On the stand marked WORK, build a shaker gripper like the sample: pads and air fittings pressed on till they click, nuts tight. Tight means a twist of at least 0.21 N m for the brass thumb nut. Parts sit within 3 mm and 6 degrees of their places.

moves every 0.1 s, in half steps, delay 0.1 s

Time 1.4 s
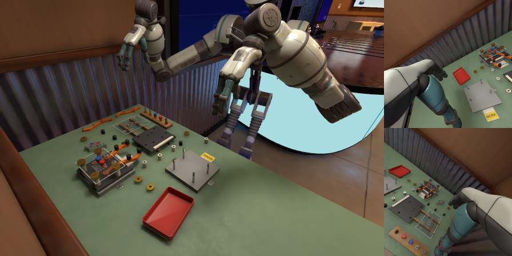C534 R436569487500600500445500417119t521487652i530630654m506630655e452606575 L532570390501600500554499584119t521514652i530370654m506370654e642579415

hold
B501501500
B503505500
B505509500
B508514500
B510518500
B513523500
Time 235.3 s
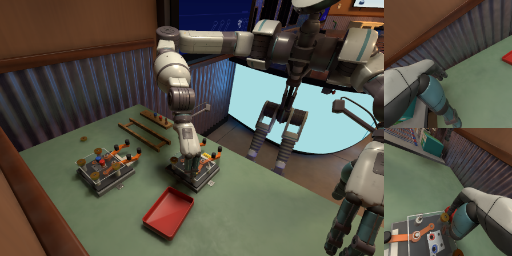C534 R501628374501600495515495401015t522535653i523585655m509554593e472547510 L578591305500600500555500584119t521514652i530370654m506370654e692588351

R529498466i500499500e506492458
R547498495i500501500e501494486
R554498507e501496496
R557500511t508504501
R536498529t511509500
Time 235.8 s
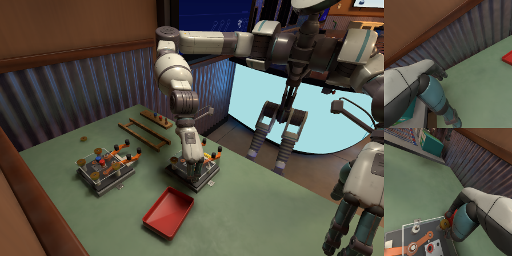C534 R508628369501600496515496401022t515525654i523582655m509554593e472546503 L577591306500600500555500584119t521514652i530370654m506370654e692588351

R507502547t508511499
R474500531t501503499
R454500503t498500500
R446502493t497498500
R442502492i499495499e499494504
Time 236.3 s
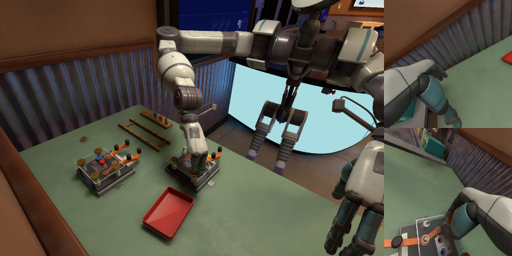C534 R506628374501600495515495401015t522535653i523588656m509554593e472547509 L578591305500600500555500584119t521514652i530370654m506370654e692588351

R465502473i500491498
R497498452i500494499
R529498466i500499500
R547500495i500501500
R554500507
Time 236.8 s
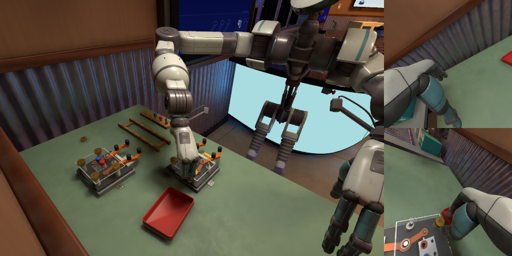C534 R503628368501600496514496401015t517532653i523581655m509554593e472546504 L578591305500600500555500584119t521514652i530370654m506370654e692589351

R555500511t508504500i500501500e502494492
R536500529t511510500e498494518
R505500547t508511499e493496546
R476504533t502503500
R455500506t498499500
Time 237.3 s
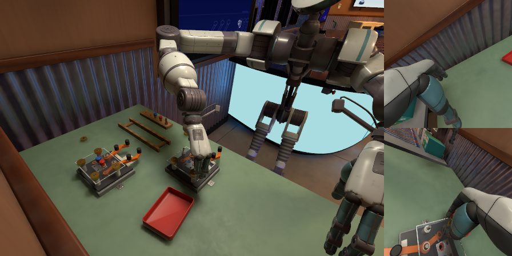C534 R511628374500600495515495401012t524535653i523582655m509554593e472545507 L578591305500600500555500584119t521514652i530370654m506370654e692589351

R444498493
R440502492i499495499
R466502471i500491499
R497500452i500493499
R529498466i500499500e507494461
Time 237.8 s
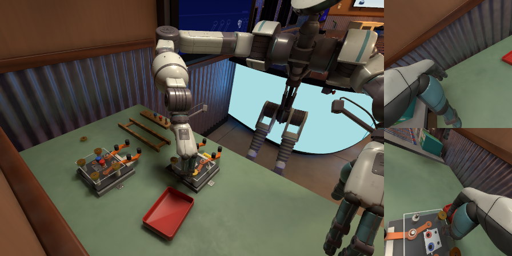C534 R500628371501600495515495401013t522534653i523582655m509554593e472547505 L577591306500600500555500584119t521514652i530370654m506370654e691589351

R547500495e503490486
R554498507
R555502511t507505500i500501500
R537498527t510509499
R505500547t507510499
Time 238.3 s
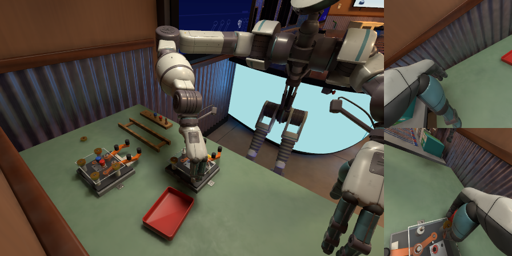C534 R509628370501600495515495401020t518527654i523581655m509554593e472545503 L577591306500600500555500584119t521514652i530370654m506370654e692589351

R474502533t501503500
R453500505t499500500e499494512
R446500493t498498500
R442502492i499494499
R465506473t499499500i500491499
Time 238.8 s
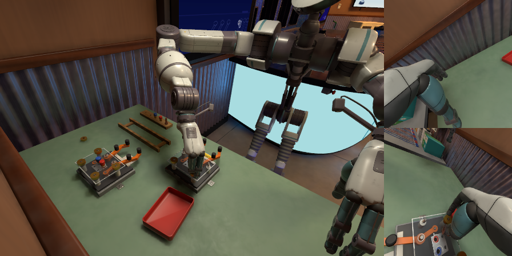C534 R503628374501600495515495401016t522535653i523588656m509554593e472545510 L578591305500600500555500584119t521514652i530370654m506370654e692588351

R497502452i500493499
R529498466i500499500
R542498496i500501500e501492488
R531498518i500502500e498490510
R515498524t506504500
